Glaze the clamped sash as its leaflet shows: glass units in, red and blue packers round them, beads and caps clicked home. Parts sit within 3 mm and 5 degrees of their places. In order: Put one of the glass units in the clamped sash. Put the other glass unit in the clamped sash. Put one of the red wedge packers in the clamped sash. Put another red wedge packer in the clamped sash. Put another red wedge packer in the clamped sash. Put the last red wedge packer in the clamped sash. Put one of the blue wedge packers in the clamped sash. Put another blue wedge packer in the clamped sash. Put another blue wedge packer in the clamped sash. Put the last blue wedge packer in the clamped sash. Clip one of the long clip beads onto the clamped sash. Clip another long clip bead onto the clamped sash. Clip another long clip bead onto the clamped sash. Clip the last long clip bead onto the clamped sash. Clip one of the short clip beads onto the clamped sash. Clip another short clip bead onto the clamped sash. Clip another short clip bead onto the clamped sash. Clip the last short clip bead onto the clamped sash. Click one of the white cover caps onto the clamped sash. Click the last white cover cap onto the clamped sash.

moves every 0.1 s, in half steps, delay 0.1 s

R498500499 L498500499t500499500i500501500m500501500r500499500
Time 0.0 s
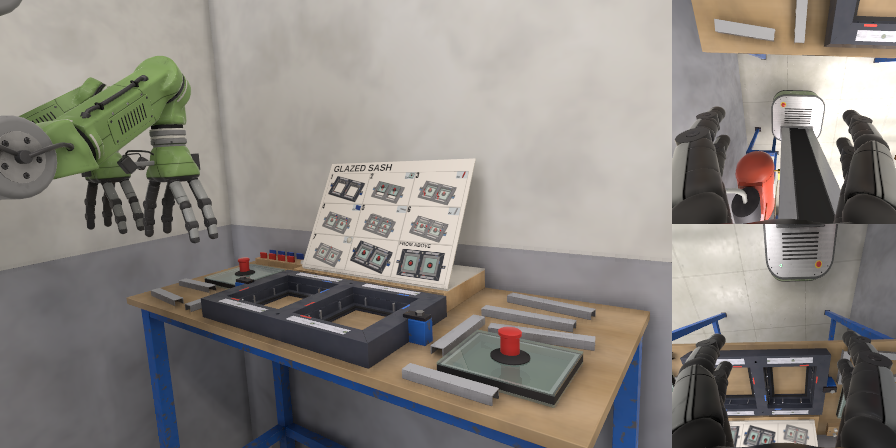C509 R428532456500600500423500564126t518426647i518574647m482574647r482426647e399497390 L381532493500600500577500436126t518574647i518426647m482426647r482574647e323495450

R514500504t500506500i500494500m500494500r500506500 L503502511t500494500i500506500m500506500r500494500
R537502512500502500500t500512500i500489500m500489500r500511500 L507506532t500488500i500512500m500512500r500488500
R567508511500508500500t500511500i500489500m500489500r500511500 L514512556t500489500i500512500m500512500r500488500
R595512504500512500500t500509499i500490499m500489499r500510499 L520518577t500491500i500511500m500511500r500489500
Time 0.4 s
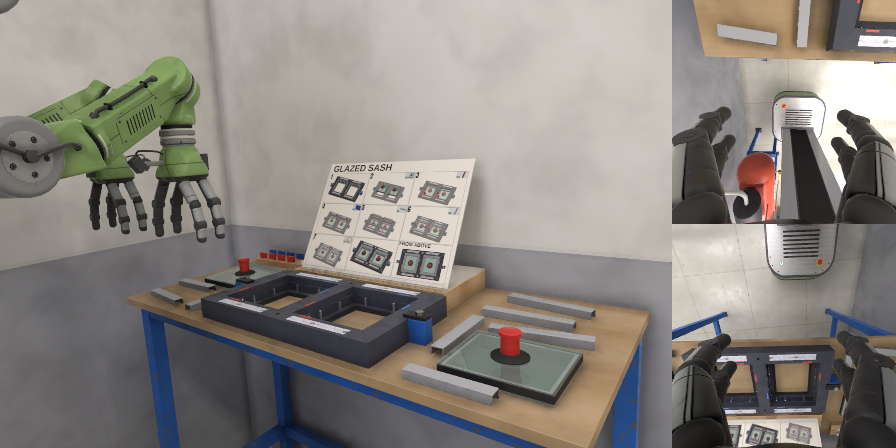C509 R434532457500600500424500565114t518435647i518565647m482565647r482435647e401497393 L382533498500600500577500436114t518565647i518435647m482435647r482565647e325496452

R611512484501514498500t500506500i500489500m500489500r500511500 L525522593t500494500i500511500m500511500r500489500
R615512461501518498500t500505500i500489500m500489500r500511500 L526522603t500495500i500511500m500511500r500489500
R611514437501524498500t500505500i500488500m500488500r500512500 L527522606t500495500i500511500m500511500r500489500e550496566
R602512423501528498500t500507500i500489500m500489500r500511500 L527522606t500493500i500511500m500511500r500489500e548484569
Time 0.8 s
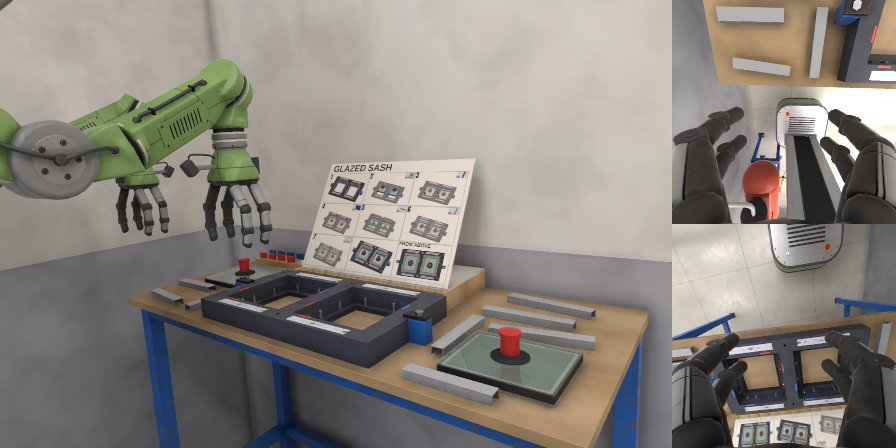C509 R458535453499600500433499574093t518443647i518552647m482552647r482448647e408498399 L388538519499600499577500436092t518556647i518449647m482449647r482552647e336497464

R597510413499532497500t500508500i500489500m500489500r500511500e527498490 L524522602504502498500t500492500i500511500m500511500r500489500
R596512410499534497500t500508500i500488500m500488500r500512500e533496491 L521520595t500491500i500512500m500511500r500488500e522498538
R596512410499536497500t500509500i500488500m500488500r500512500e541498494 L518516580t500491500i500512500m500512500r500488500
R596512410499536497500t500509500i500488500m500488500r500512500e548496493 L515512562t500491500i500512500m500512500r500488500e517494531
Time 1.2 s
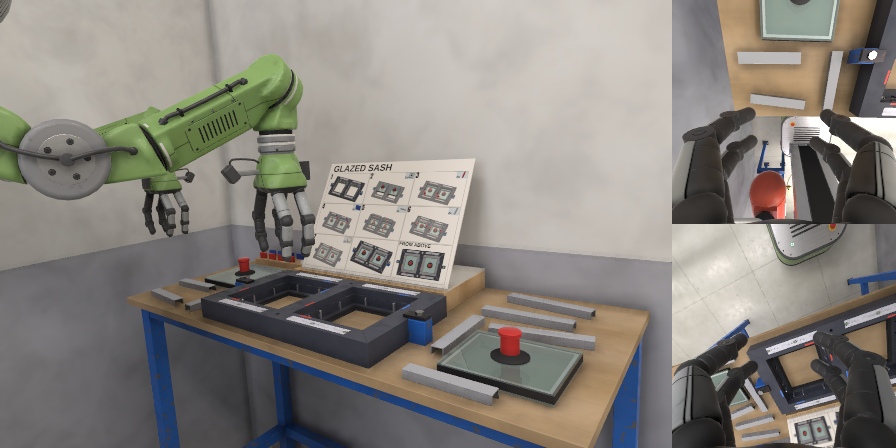C509 R479538435499600501452499588070t518453647i518539647m482538647r482462647e415498397 L392543540500600499576500435069t518546647i518462647m482461647r482538647e345494479

R595510412498534496500t500509500i500488500m500489500r500512500 L510506538t500492500i500511500m500512500r500489500
R593510411498532496500t500511500i500495500m500495500r500505500 L503502515t500489500i500506500m500506500r500494500
R594512409499530497500t500512500i500495500m500495500r500505500 Lt500488500i500505500m500505500r500495500
R594512409499526497500i500499500m500499500r500501500 Li500501500m500501500r500499500
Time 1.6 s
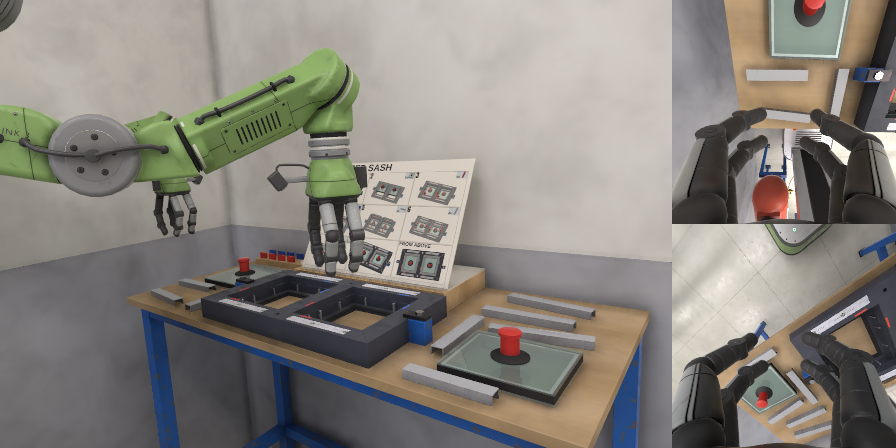C509 R500541417499600500475499597046t518466647i518527647m482528647r482473647e427497396 L394544548500600500576500435046t518534647i518473647m482473647r482527647e349492486

R592510412499522497500t500508498i500484496m500484496r500516496 L499498497t500491498i500516496m500516496r500484496
R589510418499516497500t500502500i500499500m500499500r500501500 Lt500497500i500501500m500501500r500499500
R574508432499512497500t500507499i500491498m500491498r500509498 Lt500498500
R556504447499508497500t500501501i500506502m500506502r500494502e547480483
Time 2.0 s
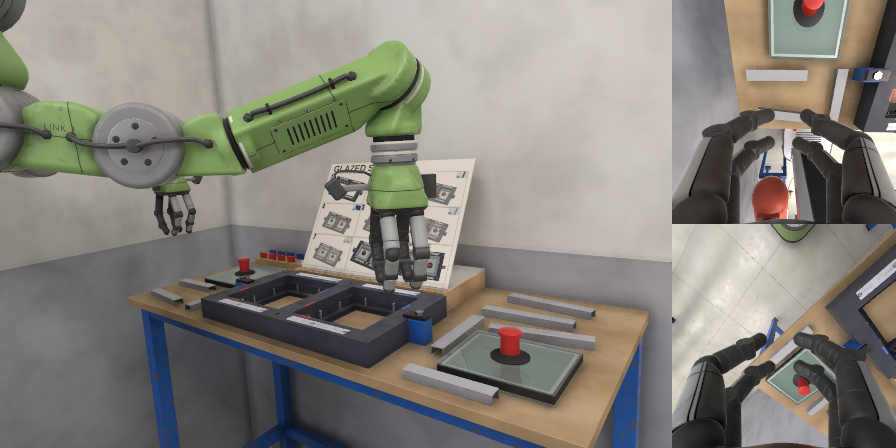C509 R520544399499600501489499599030t518474646i518520646m482520646r482480646e444496392 L395544547500600500576500435029t518525646i518480646m482480646r482520646e349492486

R532502468i500505501m500505501r500495501
R510498487
hold
hold
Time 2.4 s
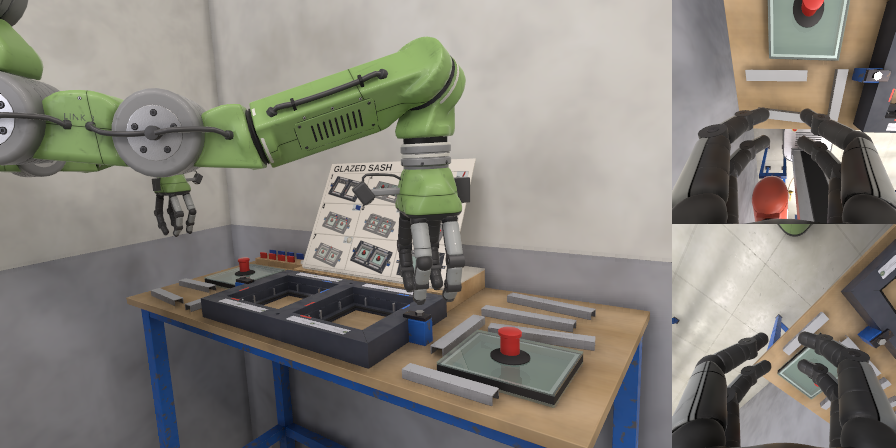C509 R527544394499600501492499600033t518475647i518524647m482524647r482476647e451493389 L395544547500600500576500435034t518525647i518476647m482476647r482524647e349492486

R497498501
hold
hold
L497498498
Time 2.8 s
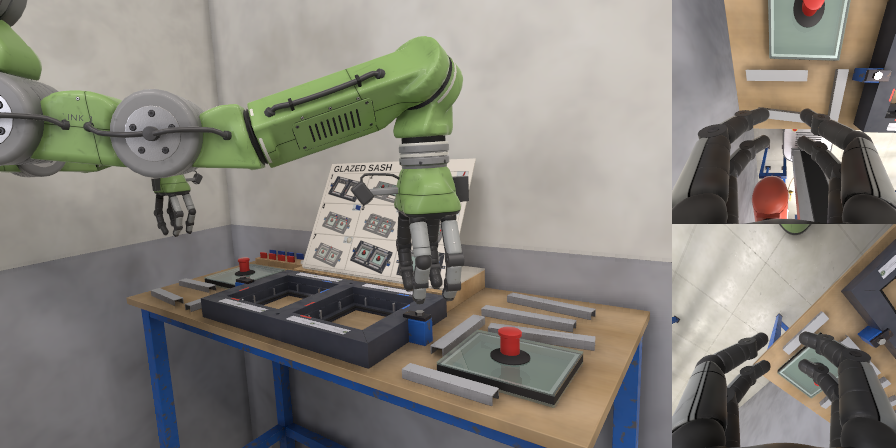C509 R527544394500600500492500600034t518475647i518525647m482525647r482475647e450493389 L395544547500600500576500435034t518525647i518476647m482476647r482524647e349492486

R496496500
hold
hold
hold
B501500500
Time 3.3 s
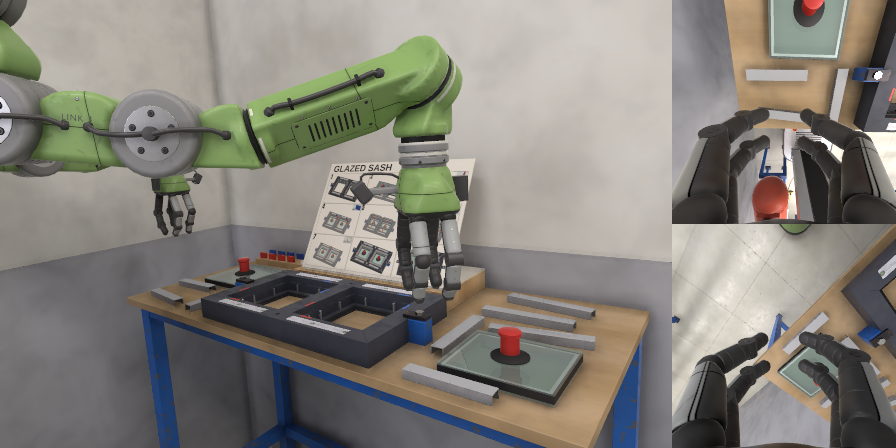C509 R527544394500600500492500600034t518475647i518525647m482525647r482475647e450493389 L394544547500600500576500435034t518525647i518476647m482476647r482524647e349492485

B507498500
B516496500
B527493500
L504504505 B536491500
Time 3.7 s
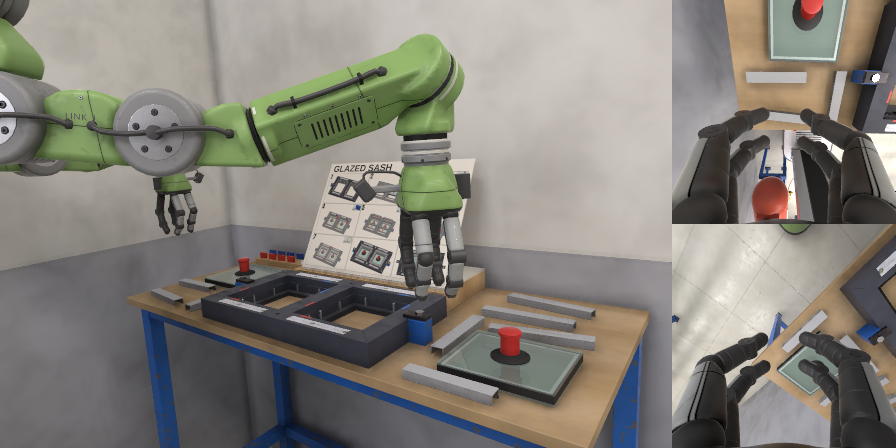C509 R528544395500600501492499600034t518475647i518525647m482525647r482475647e453493391 L396544548501600500576500435034t518525647i518476647m482476647r482524647e351492487

B544489500
B548488500
B548488500
B545489500
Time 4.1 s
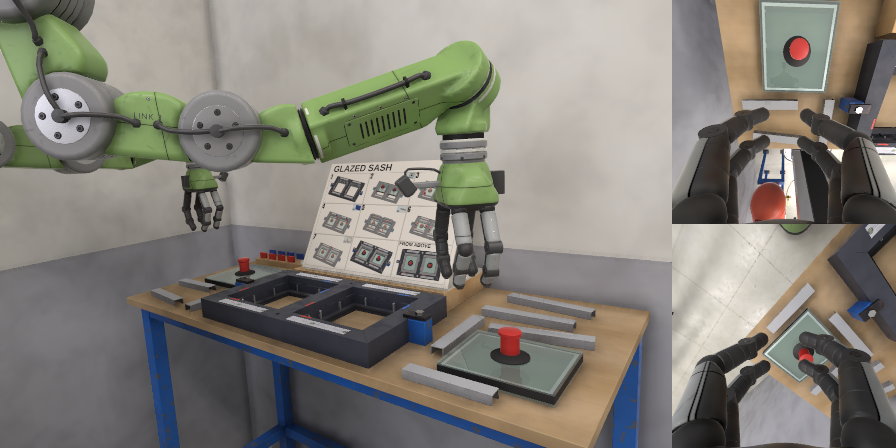C509 R544544407500600500492500600034t518475647i518525647m482525647r482475647e468493402 L412544560500600500576500435034t518525647i518476647m482476647r482524647e366492498

B540490500
B533492500
B524494500
B513497500
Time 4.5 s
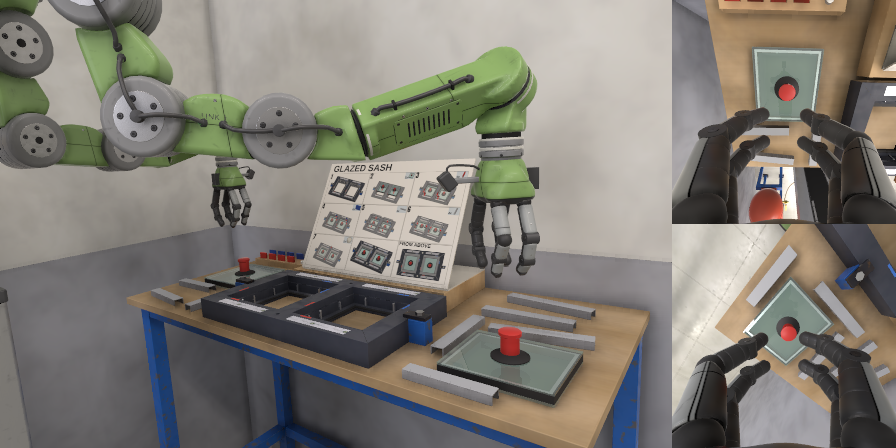C509 R559545417500600500492500600034t518475647i518525647m482525647r482475647e482493412 L427544571500600500576500435034t518525647i518476647m482476647r482524647e380492508

hold
hold
hold
hold
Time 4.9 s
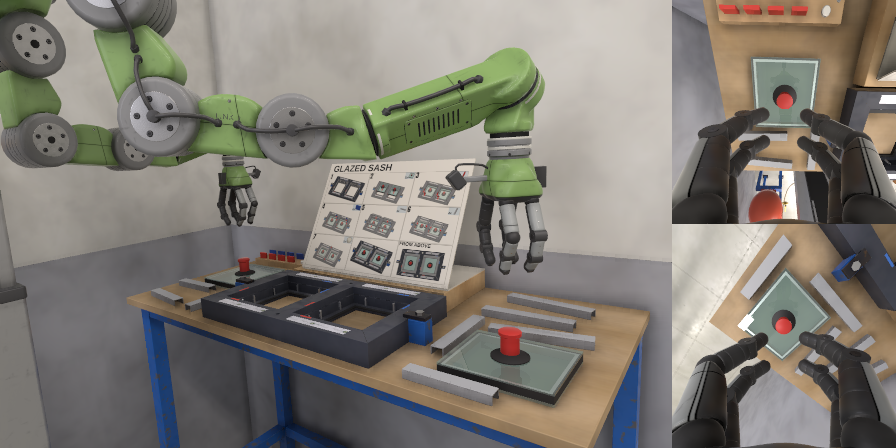C509 R561544419500600500492500600034t518475647i518525647m482525647r482475647e485493414 L429544572500600500576500435034t518525647i518476647m482476647r482524647e383492510

hold
R502502504
hold
hold
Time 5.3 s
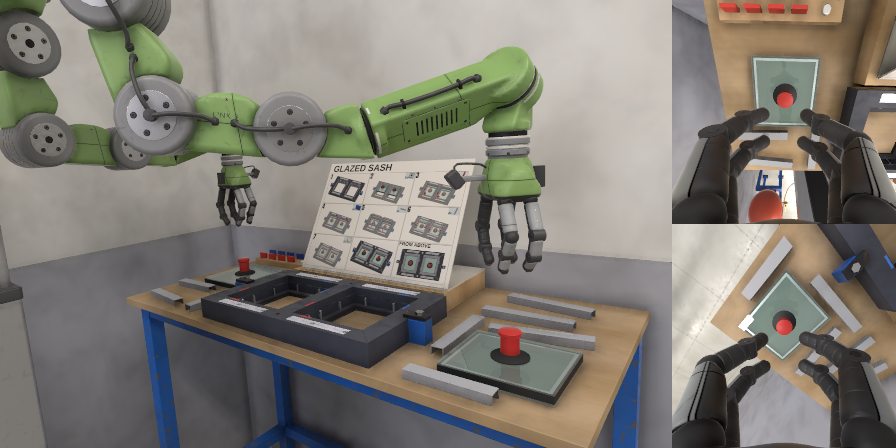C509 R561544419500600500492500600034t518475647i518525647m482525647r482475647e485493414 L429544572500600500576500435034t518525647i518476647m482476647r482524647e383492511

hold
hold
R497508501e503508502 L497508501e502508504
R499524502e503526502 L499526502e502526504
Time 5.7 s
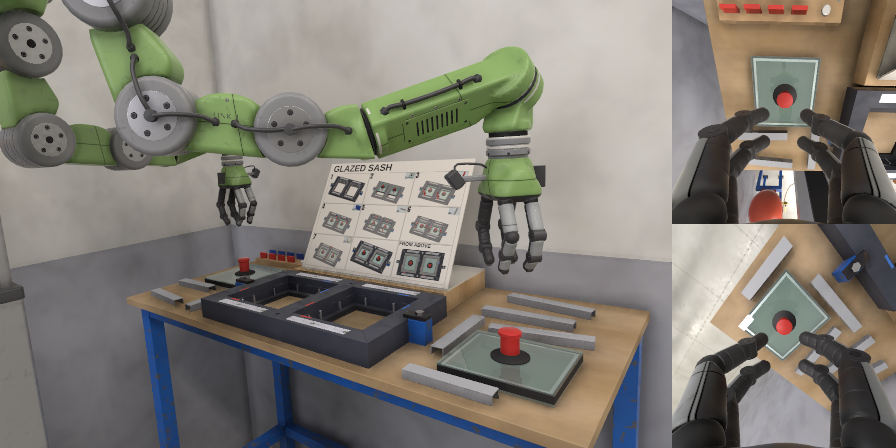C509 R561544419500600500492500600034t518475647i518525647m482525647r482475647e485493414 L429544572500600500576500435034t518525647i518476647m482476647r482524647e383492511

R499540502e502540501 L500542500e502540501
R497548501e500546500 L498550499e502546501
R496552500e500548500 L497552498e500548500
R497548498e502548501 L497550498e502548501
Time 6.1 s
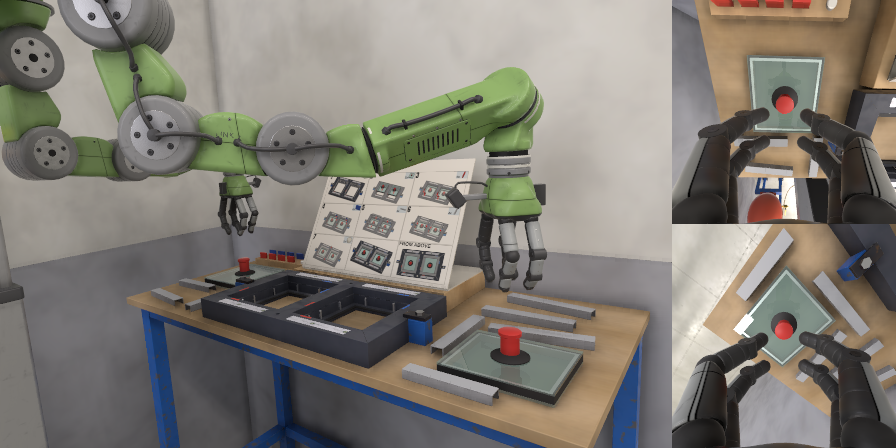C509 R561552419500600500492500600034t518475647i518525647m482525647r482475647e485500414 L429552572500600500576500435034t518525647i518476647m482476647r482524647e383500511

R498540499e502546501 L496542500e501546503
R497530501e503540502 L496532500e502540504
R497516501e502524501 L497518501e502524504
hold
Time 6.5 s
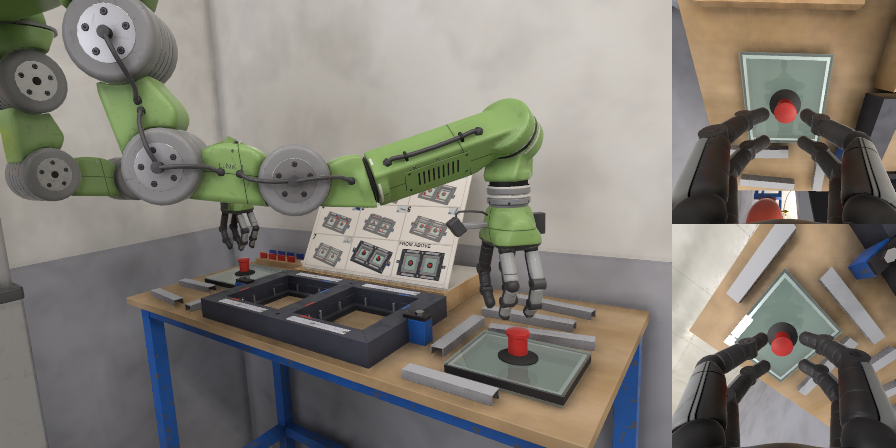C509 R561562419500600500492500600034t518475647i518525647m482525647r482475647e485510414 L429562572500600500576500435034t518525647i518476647m482476647r482524647e383510511

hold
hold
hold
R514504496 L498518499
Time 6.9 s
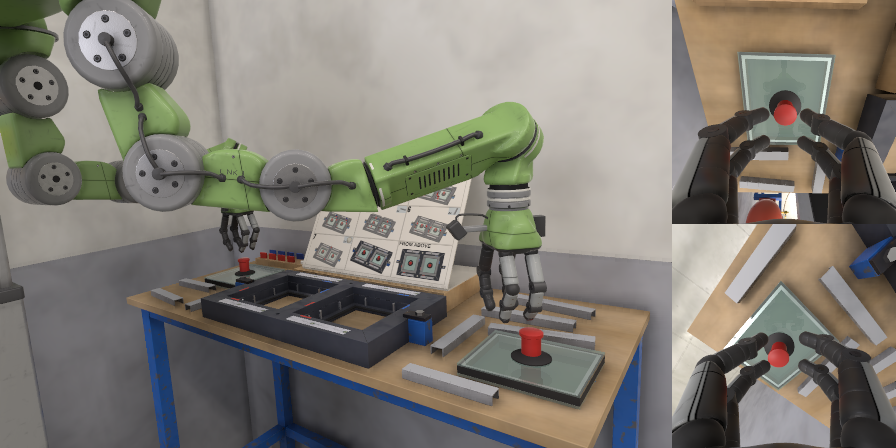C509 R561563419500600500492500600034t518475647i518525647m482525647r482475647e485511414 L429563572500600500576500435034t518525647i518476647m482476647r482524647e383510511

R529510494 L502536501
R535522492 L502546501
R530532492 L500542500t500497500i500503500m500503500r500497500
R517536494 L498534499t500498499i500503499m500503499r500497499
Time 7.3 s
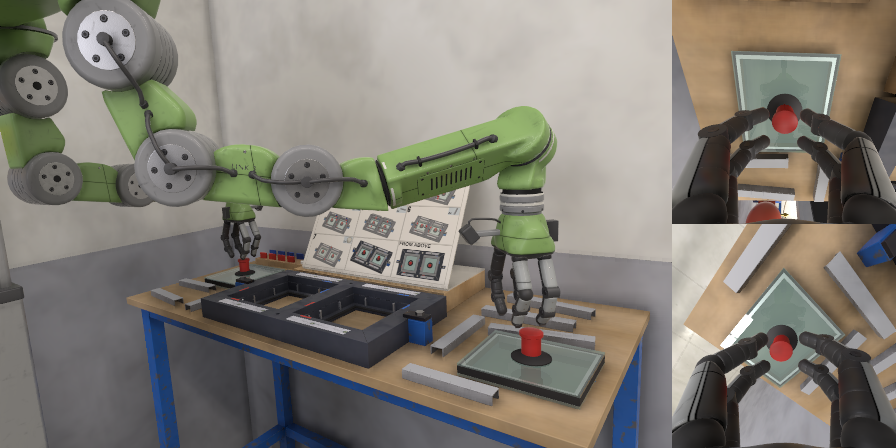C509 R567565418499600500492500600034t518475647i518525647m482525647r482475647e490510414 L430569573500600500576500435034t518525647i518476647m482476647r482524647e384513511

R504536498t500503500i500497500m500497500r500503500 L497524498t500494498i500509497m500509497r500491497
R497530498t500502499i500497499m500497499r500503499 L496512500t500496500i500505500m500505500r500495500
R496520500t500507498i500490497m500490497r500510497
Rt500501500i500499500m500499500r500501500 Lt500498501i500502501m500502501r500498501
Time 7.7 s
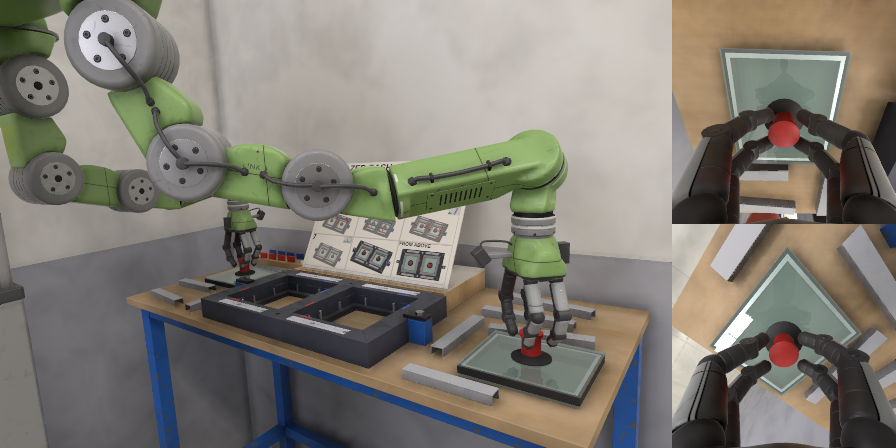C509 R569573417499600500492500600030t518477647i518523647m482523647r482477647e492512414 L430575573500600500576500435022t518520645i518482645m482482645r482518645e383516511

R497502501t500504499i500494499m500494499r500506499 Lt500496500i500504500m500504500r500496500
Rt500499501i500501501m500501501r500499501 Lt500496500i500505500m500505500r500495500
Rt500502500i500497500m500497500r500503500 Lt500496500i500504500m500504500r500496500
Rt500506499i500492498m500492498r500508498 Lt500496500i500504500m500504500r500496500
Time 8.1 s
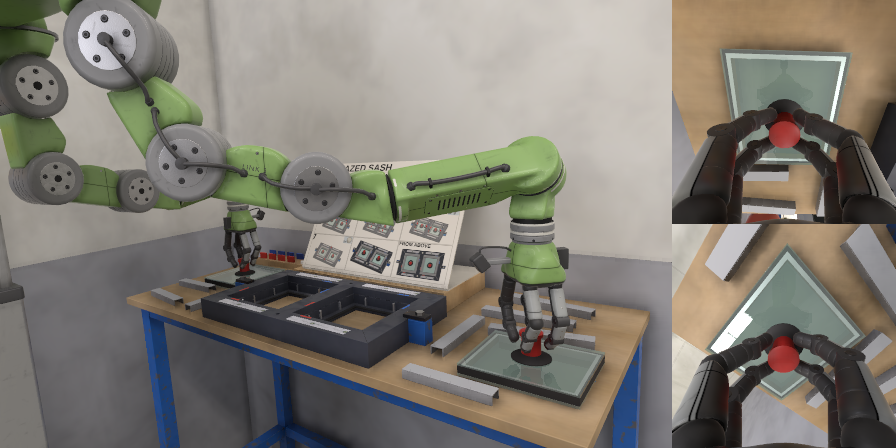C509 R569575417500600500492500600021t518481646i518518645m482518645r482482645e492512414 L430575573500600500576500435015t518516646i518485646m482485646r482515646e383516511

Rt500503501i500497501m500497501r500503501 Lt500496500i500505500m500505500r500495500
Rt500503501i500498501m500498501r500502501 Lt500496500
Rt500503501i500499502m500499502r500501502 Lt500501500i500505500m500505500r500495500
Rt500505500i500496501m500496501r500504501 Li500499500m500505500r500495500
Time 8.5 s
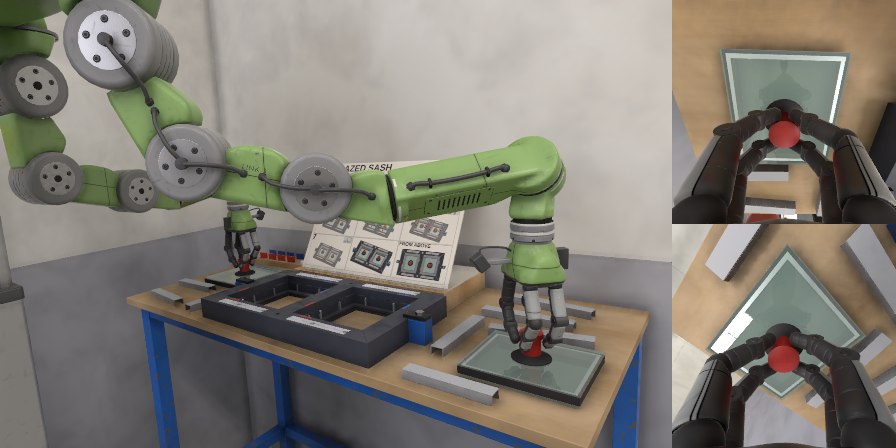C509 R569575417500600500492500600015t518484646i518514646m482514646r482486646e492512414 L430575573500600500576500435007t518512647i518489647m482490647r482510647e383516511

Rt500505500i500495500m500495500r500505500 L497500498t500499499i500502499m500501499r500499499
Rt500505500i500494500m500494500r500506500 Lt500493498i500509496m500508496r500492496
Rt500499500i500494500m500494500r500506500 Lt500489496i500515493m500513493r500487493
Rt500499500i500499500m500495500r500506500 Li500515493
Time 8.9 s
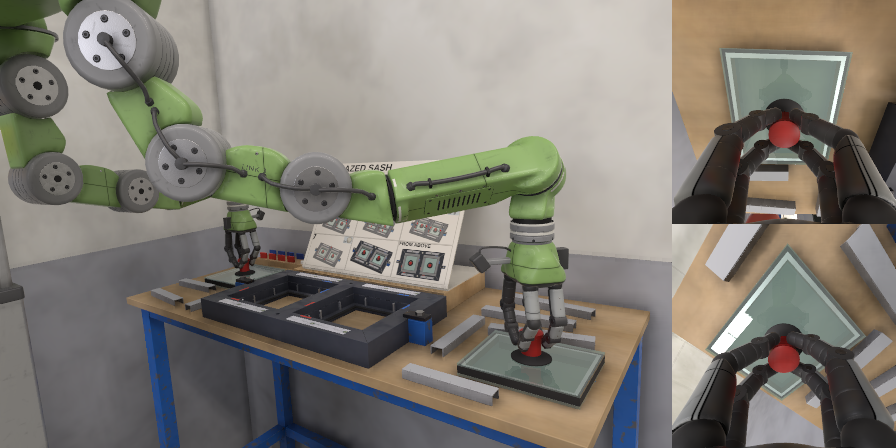C509 R569575417500600500492500600006t518489647i518510647m482510647r482490647e492512414 L430575573500600500576500435006t519512646i518490647m482493646r482508646e383516510

Rt500506498i500493497m500494497r500506497
Rt500512495i500487493m500489494r500512493
Rt500512495i500486493m500488493r500513492 Li500513494
Rt500511495i500486493
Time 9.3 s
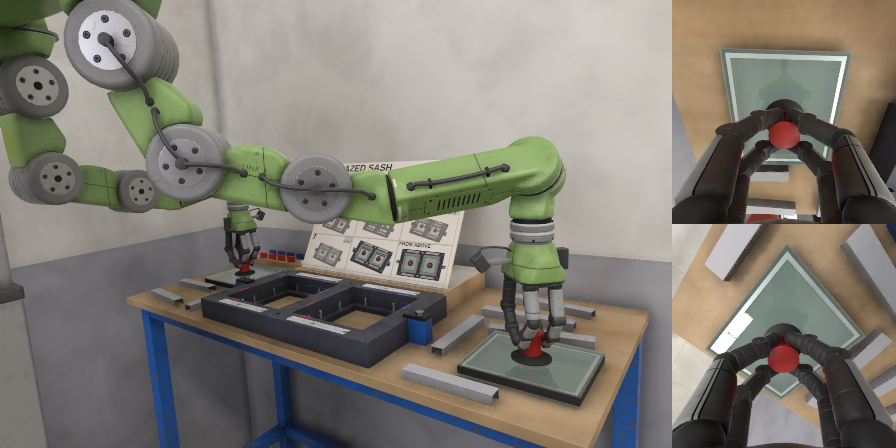C509 R569575417500600500492500600002t519490647i518508647m482506646r482493646e492512414 L430575573500600500576500435002t519510646i518492646m482494645r482506645e383516510

Rm500488494r500513494
Rt499509496
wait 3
R497492498
hold
hold
Rt499510496i500485493m500486493r500514493
Rt499511495i500483492m500484492r500516492
R497492501t499512494i500481491m500483491r500518491
L498494499
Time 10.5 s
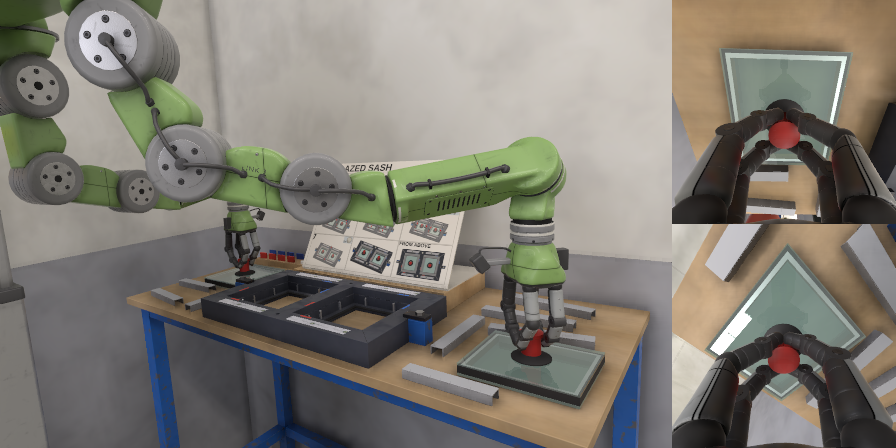C509 R569575417500600500492500600000t519493646i518506646m482506645r482494646e492513414 L430575573500600500576500435002t519510645i518492646m482494645r482506645e383516510

L498490499
L497482501
L496472500t499491496i501515493m500513494r500487494
L497460498t499490496i501516493m500514493r500485493
L500442493t499489495i501518492m500516492r500483492
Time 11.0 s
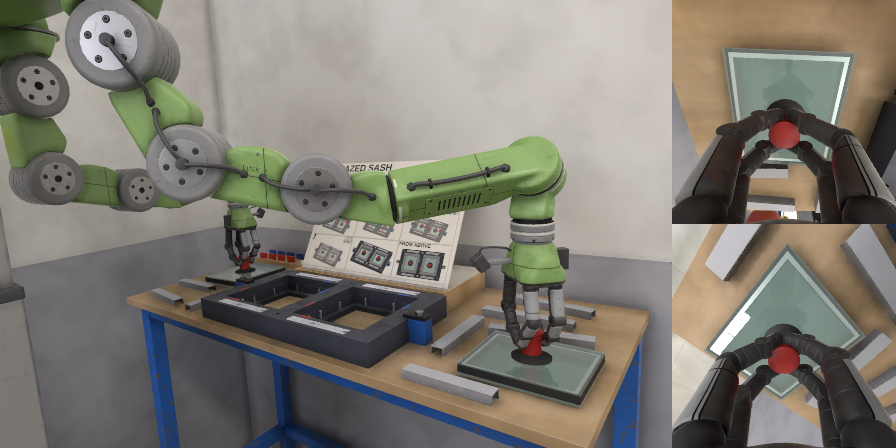C509 R569575417500600500492500600000t519493646i518506646m482506645r482494646e492512414 L430572572500600500576500435001t519509645i518493646m482494645r482506645e383515510

L507432476t500489495i500518491
L515434451t500488495m500517492
L523448428m500517491r500483491
L531464411
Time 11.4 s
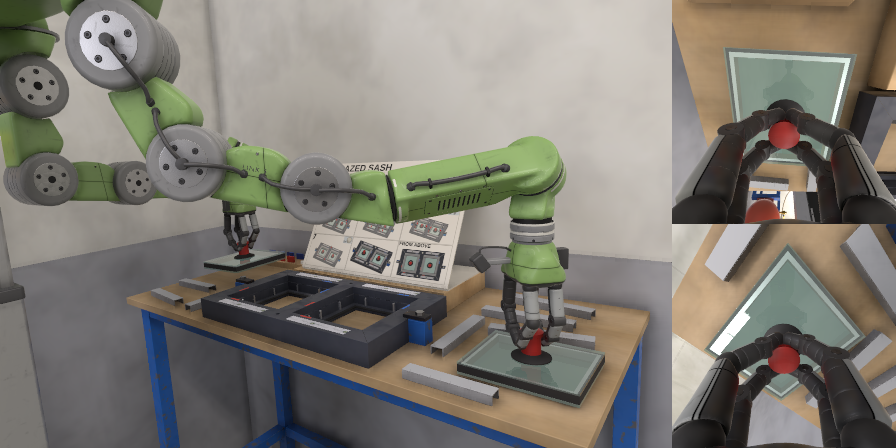C509 R569575418500600500492500600000t519493646i518506646m482506645r482494646e492512414 L432560567500600501576500435000t519508645i518494646m482494645r482506645e383511507

L536480403
L538490399
L538494399
L539496400
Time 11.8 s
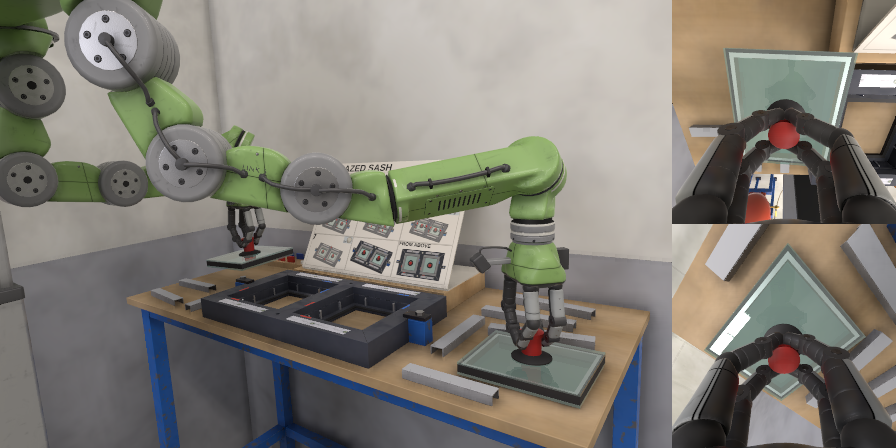C509 R569575417500600500492500600000t519493646i518506646m482506645r482494646e492512414 L440556548500600501576501435000t519507645i518494646m482494645r482506645e383511497

L541496401
L544496403
L550496406
L553496413
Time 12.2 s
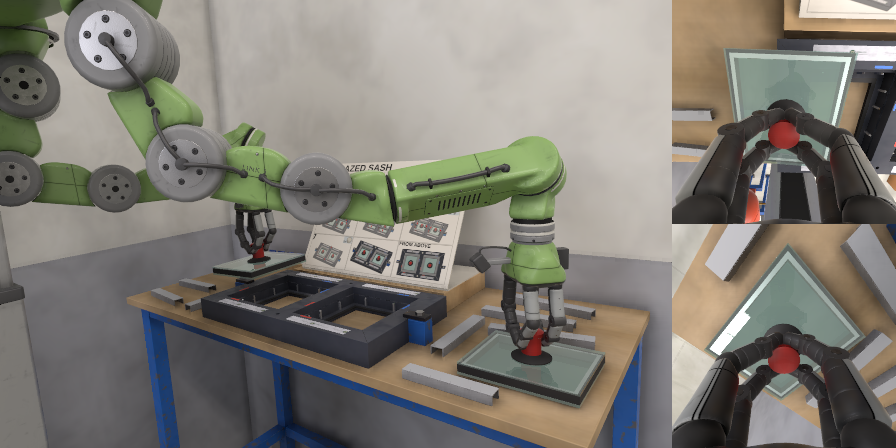C509 R569575417500600500492500600000t519493646i518506646m482506645r482494646e492512414 L450556526500600501576501435000t519507645i518494646m482494645r482506645e384513490

L552498422
L548504433
L536512449
L522518471
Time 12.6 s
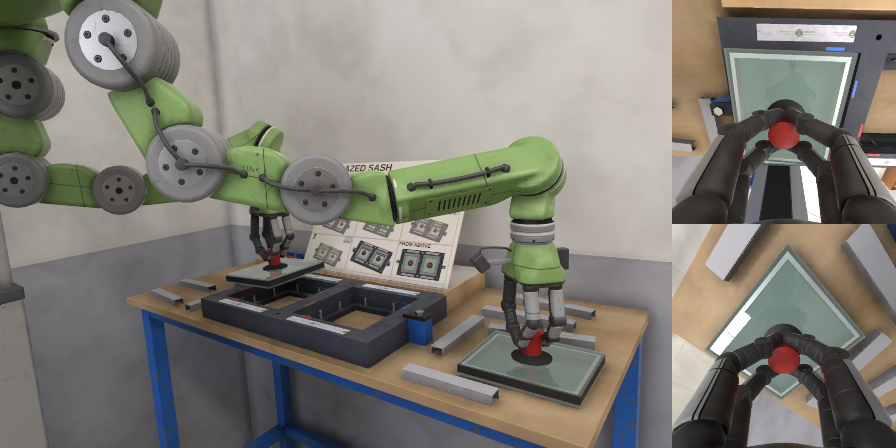C509 R569575417500600500492500600000t519493646i518506646m482506645r482494646e492513414 L462557510499600501576501435000t519507645i518494646m482494645r482506645e390513486

L508516486
L500506496
hold
hold
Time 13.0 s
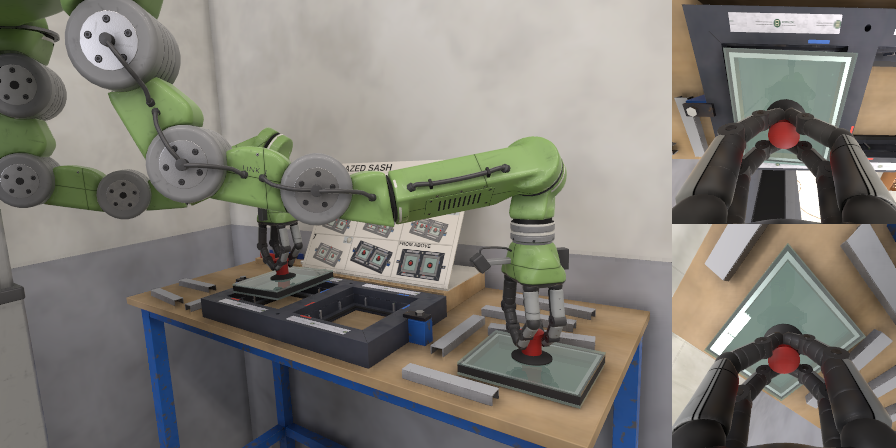C509 R569575417500600500492500600000t519493646i518506646m482506645r482494646e492513414 L466561505500600500576501435000t519507645i518494646m482494645r482506645e393515485

hold
hold
hold
L495494501
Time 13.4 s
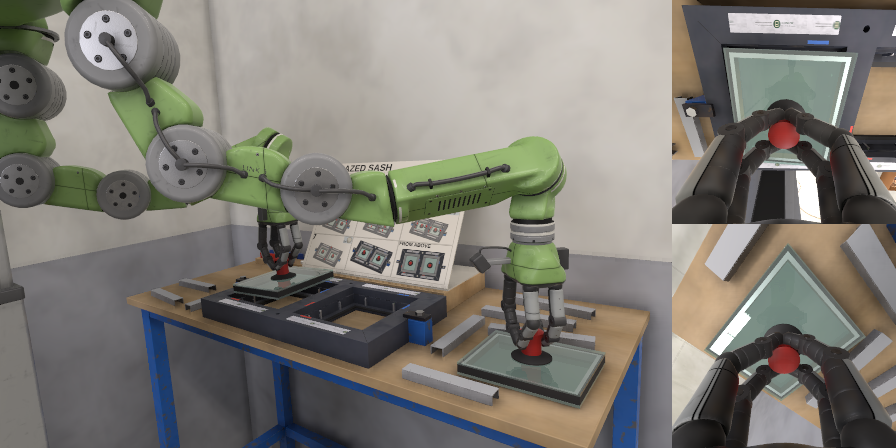C509 R569575417500600500492500600000t519493646i518506646m482506645r482494646e492513414 L466561505500600500576500435000t519507645i518494646m482494645r482506645e393515485

hold
hold
hold
L497504498502496504500
